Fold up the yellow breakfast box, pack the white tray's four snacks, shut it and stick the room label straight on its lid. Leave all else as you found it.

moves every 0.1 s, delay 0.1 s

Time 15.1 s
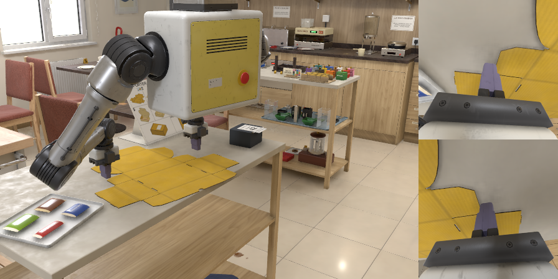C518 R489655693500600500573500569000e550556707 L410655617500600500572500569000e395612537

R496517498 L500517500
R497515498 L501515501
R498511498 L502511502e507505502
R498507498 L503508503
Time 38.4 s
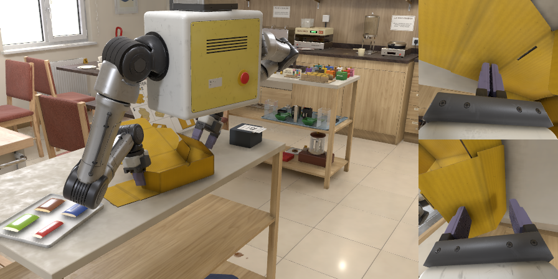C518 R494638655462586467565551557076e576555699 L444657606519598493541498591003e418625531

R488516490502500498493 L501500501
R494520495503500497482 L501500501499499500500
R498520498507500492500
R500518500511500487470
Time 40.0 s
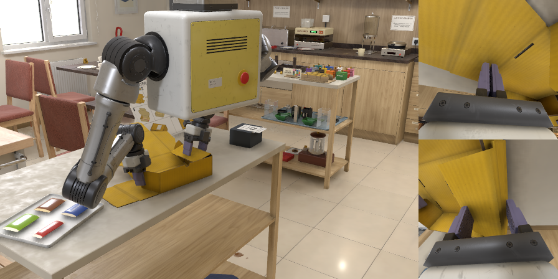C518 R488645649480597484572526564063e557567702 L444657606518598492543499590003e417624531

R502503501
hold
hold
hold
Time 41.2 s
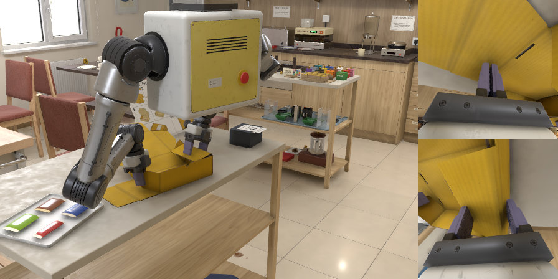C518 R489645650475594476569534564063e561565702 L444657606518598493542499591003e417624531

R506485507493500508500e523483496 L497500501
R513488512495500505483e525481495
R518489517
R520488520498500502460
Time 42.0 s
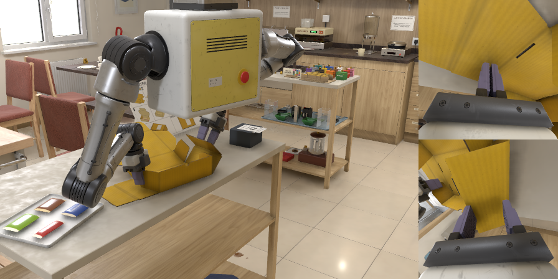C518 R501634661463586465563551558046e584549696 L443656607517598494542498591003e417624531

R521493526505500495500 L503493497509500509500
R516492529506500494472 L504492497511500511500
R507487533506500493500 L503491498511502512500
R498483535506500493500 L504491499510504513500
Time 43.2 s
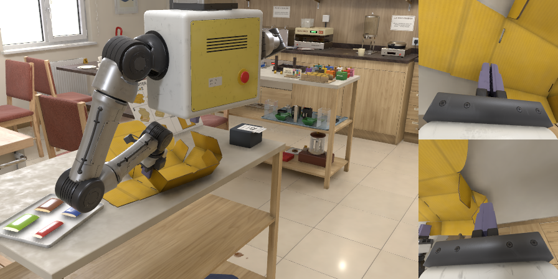C518 R485624692493600493573509568000e562544706 L450646604470588538560486579003e416622522

R462512493504500495500e447506507 L508495496508503513500
R467515486e457509503 L506496497506502510513
R474517482501500500500 L504498498504502506500
R479514485 L501500500501501502500
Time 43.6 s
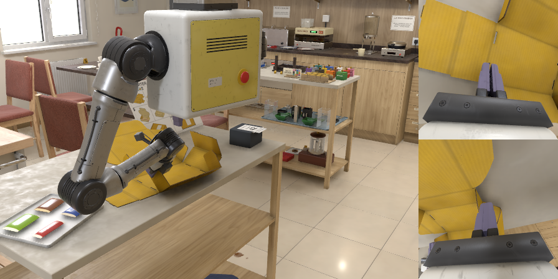C518 R469628689501600499573500568000e540547709 L453644603457576549565488575003e418623521

R488509491 L500500500
R496503497500500500500
hold
hold
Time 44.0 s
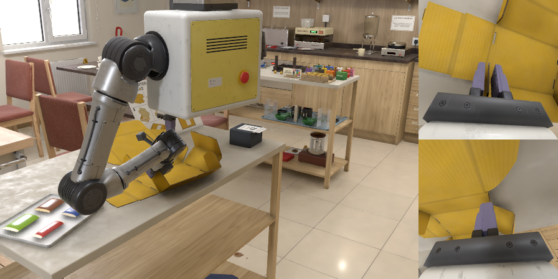C518 R463632685501600500573499568000e532550709 L453644603456574550566489574016e418623521

hold
hold
R500508501 L501505499498500498500
R500517502500499501500 L502510499497500497485
R501524499 L501508499
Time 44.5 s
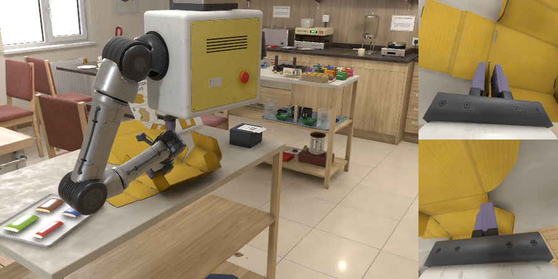C518 R463634686501600500573499568000e532551709 L454645602458576549566489574016e418623521

R503524497 L501502500499500499500
R504520496 L500500500
R504514496
R506505494
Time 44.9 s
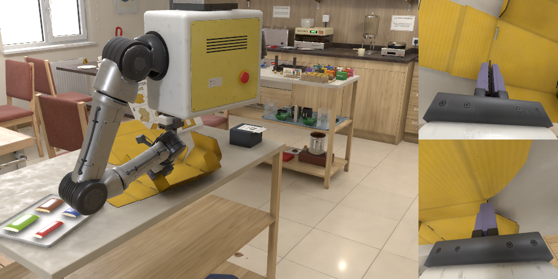C518 R465644684500600500572500569000e532557708 L454646602459577548566489575003e418623521

R509497491502500500500
R514491487506500499500e504495501
R518488483510500498500e502492502
R520489480512499498500
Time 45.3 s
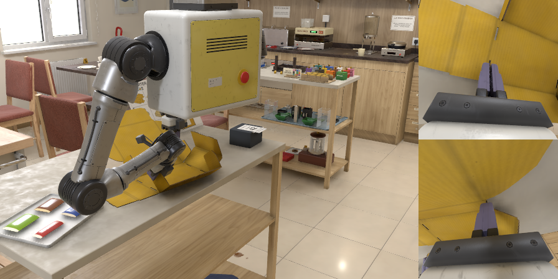C518 R469642680501600506572495569000e533556708 L454646602459578548566489574003e418623521

R521493478513499498500
R522497477514499497500
R521501477513499498500 L499500500500499500500
R519505479510498500500 L498501501498498497500
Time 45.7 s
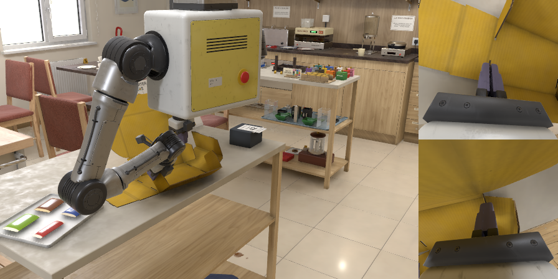C518 R478639671503597525571480567000e532557708 L454647602459578548566489574003e418623520

R517509482506498502500e498514496 L496502502496497494500
R515511485504499503500e500512497 L494504503493496489500
R511510488503499503500 L492505503490495486500
R506507494 L491506503489494485500
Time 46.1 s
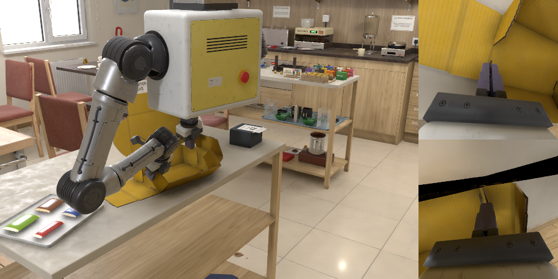C518 R485642664500594534570476567000e530563706 L452648603468586541562486577003e417623521

L492507503489494485500
R501503500 L492508503489494485500e502502505
L493508502488494486500
L494508501488493486500
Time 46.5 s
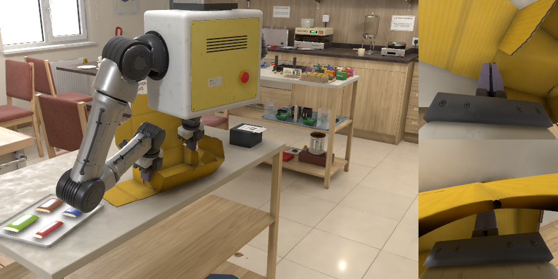C518 R486643663499594535570476567000e531564705 L448651604487596524553486584003e416623523

L494508501488493486500
L495509502487496487500
L496509503487499488500
L497507503489499489500
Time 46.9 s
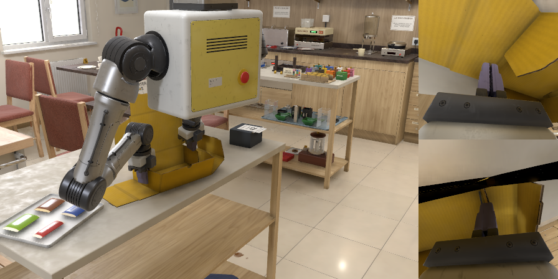C518 R486643662499594535570476567000e530565705 L446654605506600505544493589003e417623526

L498506502491499491500
L499505501493500494500
L500503501495500495500
hold
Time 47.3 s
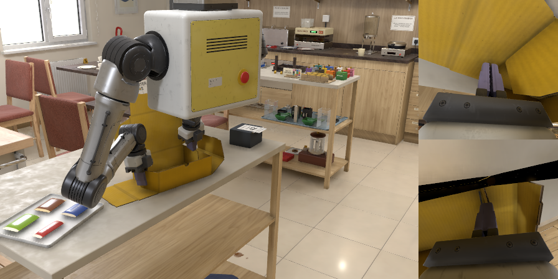C518 R486643662499594535570476567000e530565705 L445657606517598493544499590003e417624531

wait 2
R499503501
R499504501 L500500501500501499500
L500500501500502499500
R500501501498500500500 L501500501500502499500
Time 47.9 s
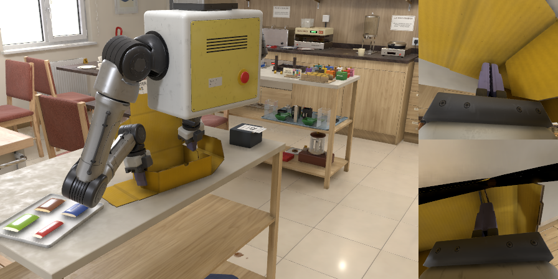C518 R486643662499594535570476567000e530565705 L446657606518598492544499590003e417624532

R504487498493502500500
R509470496488503500500
R514459496484503501500e539467508
R518458498482503503500e550463504 L500501500
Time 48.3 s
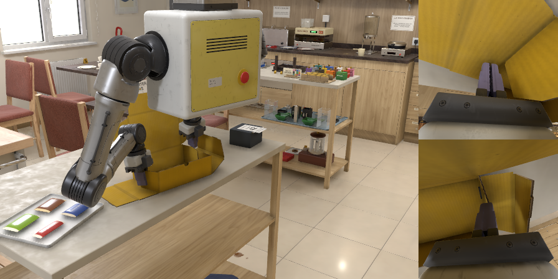C518 R488637661500596527572482567000e536560707 L446657606518598492546499589003e416624532

R525470507482502505500e571468496
R531485517483501507500e585474485
R535498523483500509500
R533506523484499510510
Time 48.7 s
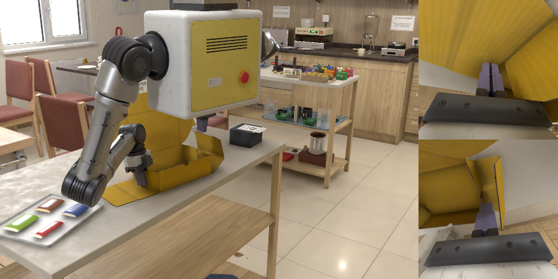C518 R500624665492600498574507567000e573545702 L446657606518598492546499589003e416624532

R525520517486499511509
R516534511487500512500
R510543506488500513500
R508545504489500513500
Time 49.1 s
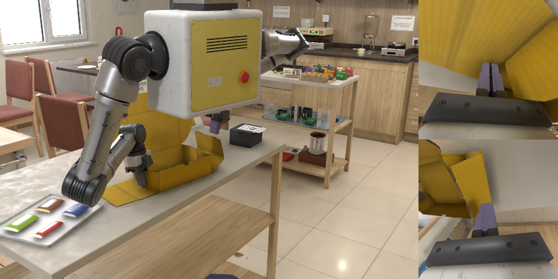C518 R509632671478595479571530564000e587545695 L446657606518598492546499589003e416624532

R506543502490500512500e496518500
R505537502491500510500e493519501
R503522501e496511501
R500507502499500502500
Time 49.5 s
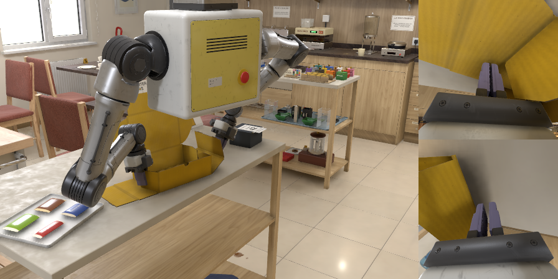C518 R512651673461585465564553556008e585552695 L446657606518598492546499589003e416624532

hold
hold
R492504491499500502504 L500501500499500499500
R483508483497500503510 L500501500498500498500
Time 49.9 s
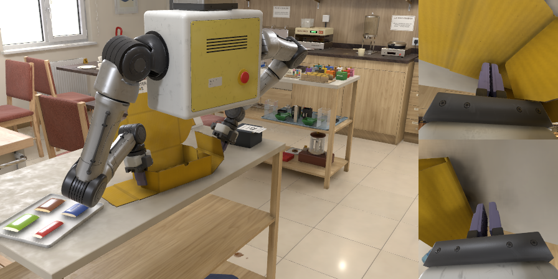C518 R511652673460585465563553556008e584553695 L446657606518598492546499589003e416624532

R479503480496500504500
R481494483496500505516 L500502500498500498500
R486489486496500505500
R487489488495500505507
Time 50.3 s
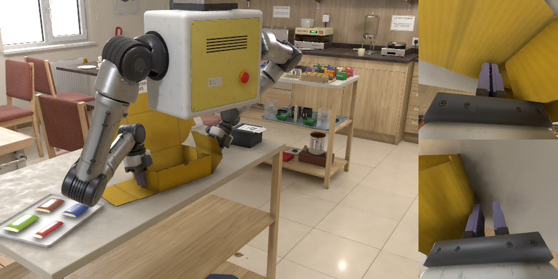C518 R504652666456581461560559554023e580556697 L445657607519598491546499589003e416624533

R489489490496500505500
R489490490497500504506 L500502500498500499500
R490491491498499502500
R490490492499499501510
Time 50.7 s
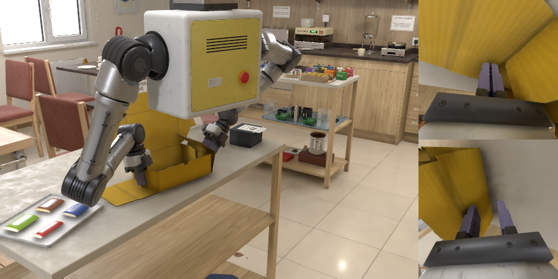C518 R499648661451575456556566550036e579557697 L446657607520598491546498589003e416624532

R490487491e494496504
R489485489500501500514e493494505 L500503499
R486487486500500499500
R484492483501499498519
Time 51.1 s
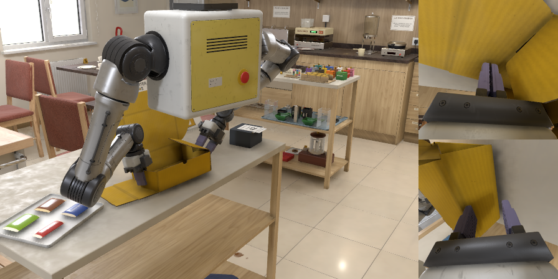C518 R496643659450575456556566550053e578556698 L445657606523597493548495587003e415623531

R485497483503499495500
R486501484505499494519
R485503485505500493500
R484505485505500493500
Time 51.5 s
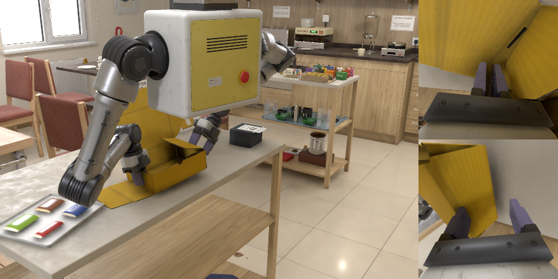C518 R492642655456580460560559554077e574558699 L444656606523597495547494588012e415623530

R483509485506500493496
R483511484506500494500
R484508485504500496500
R500500499500500500500 L500500499500500500500
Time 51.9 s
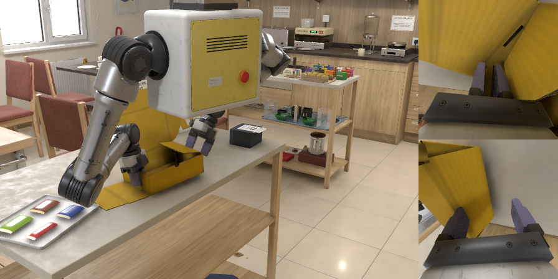C518 R490644654464587467565549559079e569561700 L442656605522597492544497590017e415623530

hold
R501502499500500500504
hold
hold
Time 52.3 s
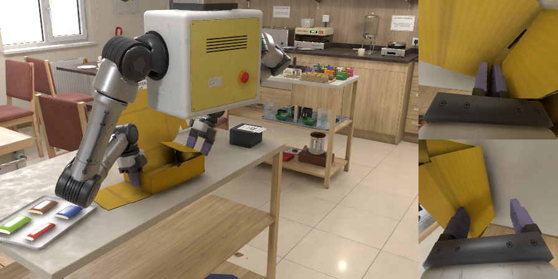C518 R490644654464587467564549559075e570561700 L442656604522597493546496589010e413622528

hold
R501504499
R504506502499500500495
R509507506499500501500
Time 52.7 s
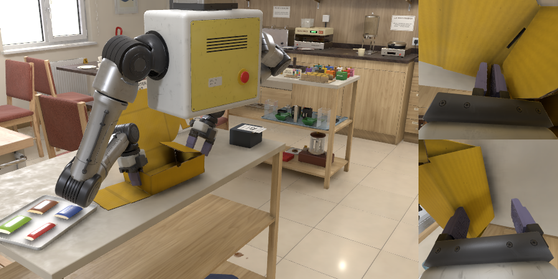C518 R491645655463587467564549559078e571561700 L442656604521597493548496588009e413622529

R513505509498500502490
R516501511497500502500
R517496514497500503497
R519491518497500505500
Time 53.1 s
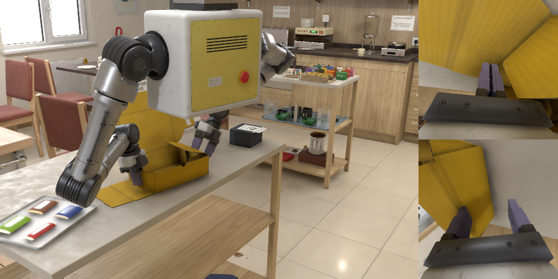C518 R496646658462585464563552557068e575558699 L442656605522597494546495588003e414622529

R520486519496500506500
R519485517496500505500
R515486514497500504500
R508491508498500502500
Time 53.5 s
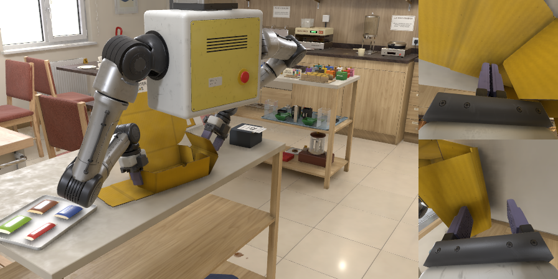C518 R504641666456581460560559554064e585551695 L442656605522597493544496589003e414623530

R502497503499500501497
hold
hold
hold
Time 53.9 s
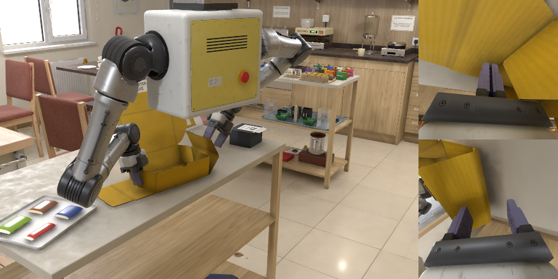C518 R506639668454579459558562553062e589549693 L442656605522597493544496589003e414623530

hold
hold
R496489499505500495460
R491477498510501491460
R486471498515501489460
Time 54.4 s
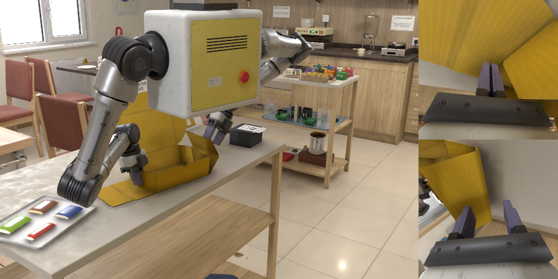C518 R505636668458583462561556556048e588548693 L442656605522597493544496589003e414623530

R480470496519502485460
R473469495523502482466
R468476493525502481500
R464487490525501481500e409521530
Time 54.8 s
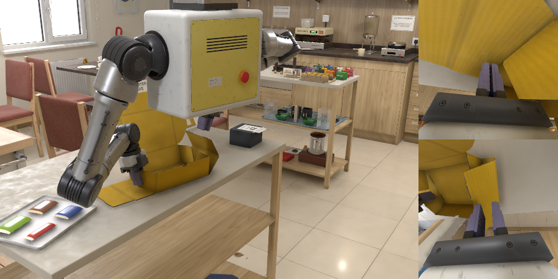C518 R495623666478597490571523566012e579548699 L442656605522597493544496589003e414623530

R463497489525501480500e393525521
R464506492525500479500e388522508
R469515498525499480500e399519496
R480530505521499484500e429521488
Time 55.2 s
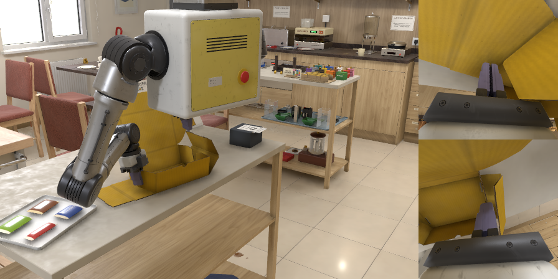C518 R480623662506596526572478566000e537556708 L442656605522597493545496589003e414622530

R492539509515499488500
R503536508508499494500
R509527503
R512518497501500501500
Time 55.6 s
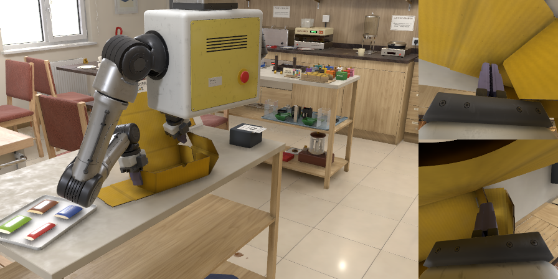C518 R478638665519588544566456560000e518567703 L442656605522597493544496589003e414622529

R510511493502499502500
R509507491502498502500
R508505491
R508507491501499501500 L501501501498501498500
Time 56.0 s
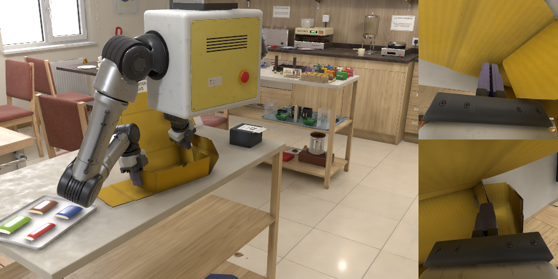C518 R482642662516587546566456560000e519570702 L442656605522597493545497589003e414622529

R507507493501499502500 L501502501497502498500
R504504496501499501500 L500502501497502497500
L500502501497502498500e494498506
R501502499
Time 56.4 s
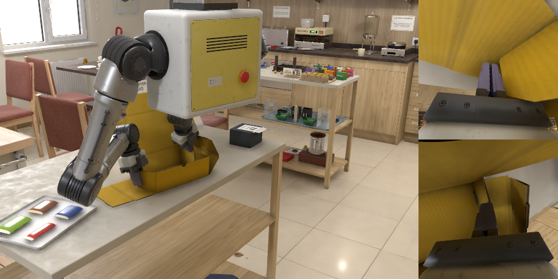C518 R483643660514586548566455560000e519572701 L442657606524597490547498588002e414622531

hold
hold
R499489491e493497500
R498475483497501501540e491493501
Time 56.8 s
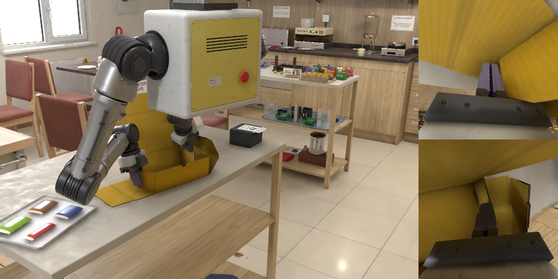C518 R483643660515586548566455560000e519572701 L442657606524597490547498588002e413622532

R499460485489502504540e509481509
R504453493480504507540e536469517
R512458502474504511540e566463519
R518468507471503515540e590463512
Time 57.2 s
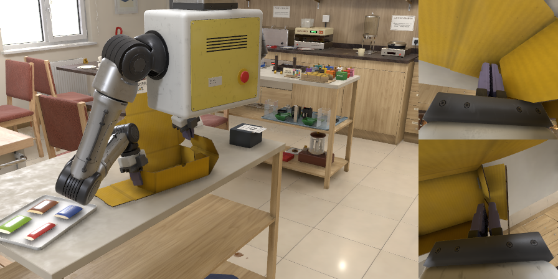C518 R484626654509595530571473565011e523565704 L442657606524597489547498588002e413622532

R523482512471501517540e604466499
R525493514473500519537e608472484
R526505514474499521500e599479471
R525513513474499522500
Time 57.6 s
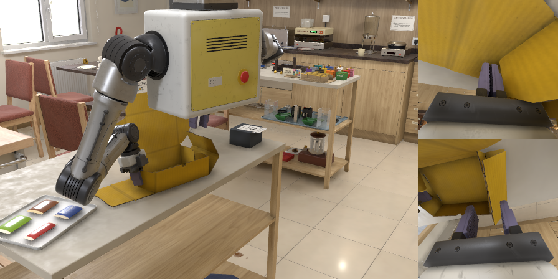C518 R494620659484598489573519566047e563551705 L442657606524597489547498588002e413622532

R518523511477500522500
R511530508481501521500
R507531505485500517500
R506527505489500514500
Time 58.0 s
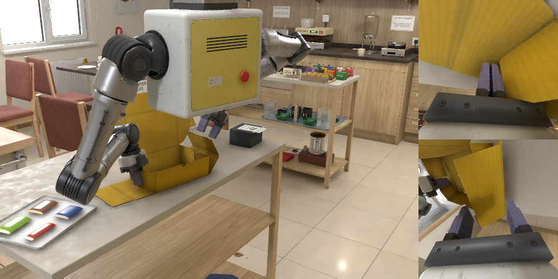C518 R501630663457581460561559553062e588548694 L442657606524597489547498588002e413622532

R504517503494500509500
R502507501
hold
R499500500500500500500
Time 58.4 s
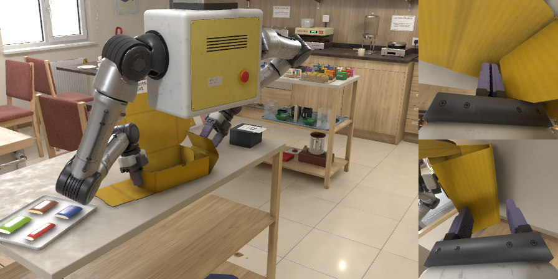C518 R502636665449572454554569548062e588550693 L442657606524597489547498588002e413622532

hold
hold
R496501497
R491503493
R485507487
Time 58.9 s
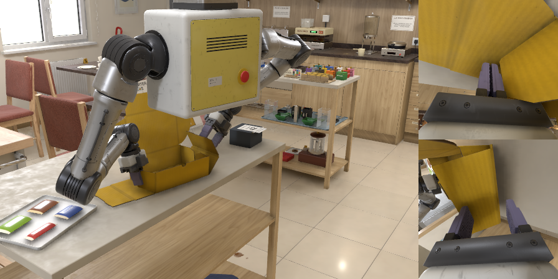C518 R501636664449572454554569548062e588551693 L442657606524597489547498588002e413622532

R481511483e474511513
R481515482
R484517486501499499500
R489513488504499495500
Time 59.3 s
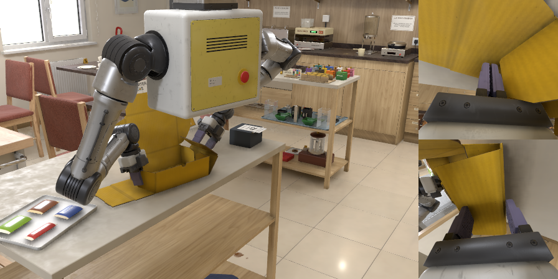C518 R493642657449572454554569548062e575557699 L442657606524597489548498588002e413622532

R492505491507500491500e487509504
R493500494510500489500e491512500
R493501494511500487500
R492501493512500487500
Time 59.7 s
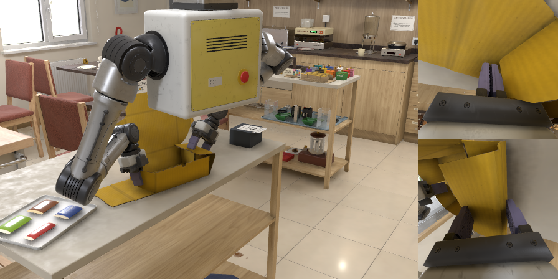C518 R490644654457581460561558554062e571560700 L442657606524597489548498588002e413622532

R492502493512501487500
R493502494511501488500
R493502495510500490500
R495502496507500493500
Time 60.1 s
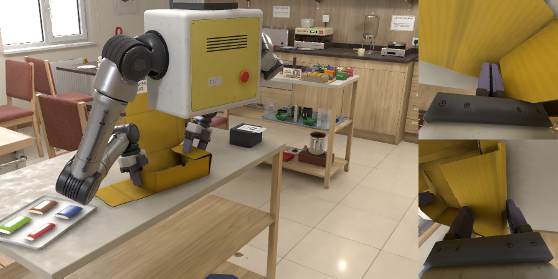C518 R486645651475594478571533563062e559567702 L442657606524597489548498588002e413622532

R498501498503500496500
hold
hold
hold
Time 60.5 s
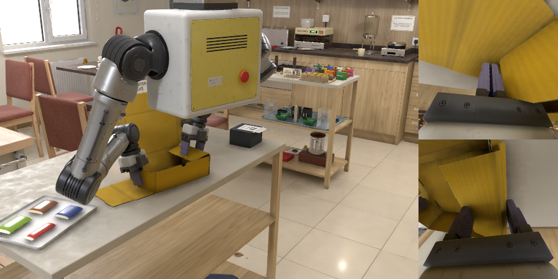C518 R485645650480596482572527564062e556568702 L442657606524597489548498588002e413622532

hold
hold
hold
R501501500
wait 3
R500510498503500496492
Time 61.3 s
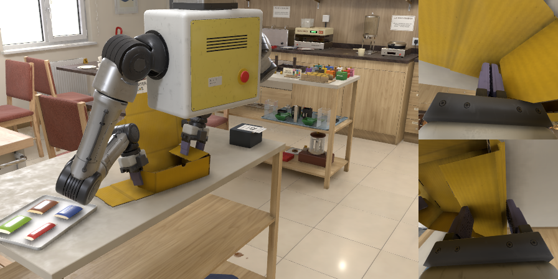C518 R486645650480596482572527564062e557568702 L442657606524597489548498588002e413622532

R500519498507500493482
R500520499509500490500e472514500
R503517502510500488473
R504512503511499488500
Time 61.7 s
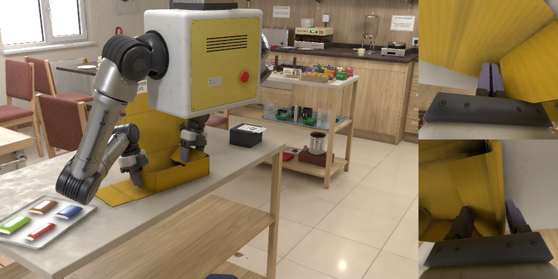C518 R486651650489599490574515566056e550573702 L442657606524597489548498588002e413622532

R505509503510499489490
R503509502506500493490
R503508502503500496490
R504505502501500498490
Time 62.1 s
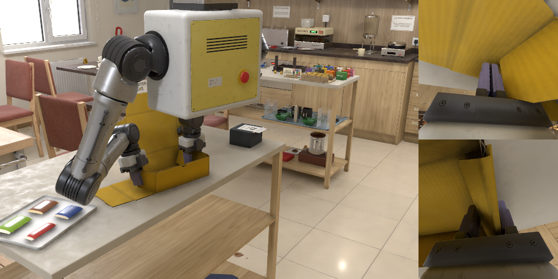C518 R488655652504600504575495566035e541576701 L442657606523597490548498588002e413622532

R505501503500500500490
R505499503497500502466
R504499503495500505500
R504498503495500506500
